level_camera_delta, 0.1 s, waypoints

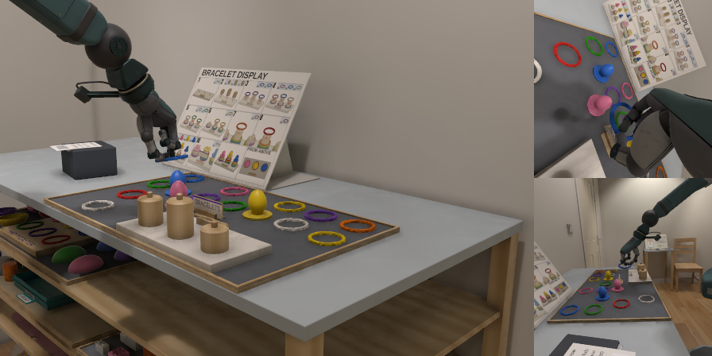R -189 220 1067, 20 96 -19, 43 9 90, 0, tips 17 36 107, 19 53 108, 6 44 65. Base. Camera 1135, 0 23 97, 100 0 0

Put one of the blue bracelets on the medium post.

R486502432498503501500t501504498i500497498m500500501 B500500500
